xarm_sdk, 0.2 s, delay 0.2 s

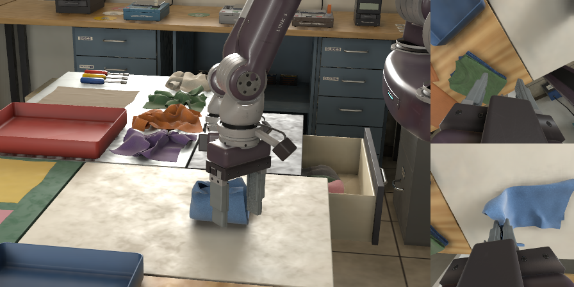R 472 68 890, -1 17 -98, 1 -98 -17, 9. L 412 341 973, 0 0 -100, -70 -71 0, 62. Base. Camera 329 1336 1456, 11 -93 -34, -99 -13 2
right.set_servo_cartesian([471.6, 68.2, 889.7, -170.0, 0.3, 0.5])
right.set_gripper_position(82)
left.set_servo_cartesian([412.2, 341.0, 973.4, 179.8, -0.2, -44.7])
left.set_gripper_position(557)
base.move(0.0, 0.0, 0.0)

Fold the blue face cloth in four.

right.set_servo_cartesian([471.5, 39.0, 888.3, -163.5, 0.5, 0.6])
right.set_gripper_position(37)
left.set_servo_cartesian([412.1, 341.0, 973.3, 179.8, -0.1, -44.7])
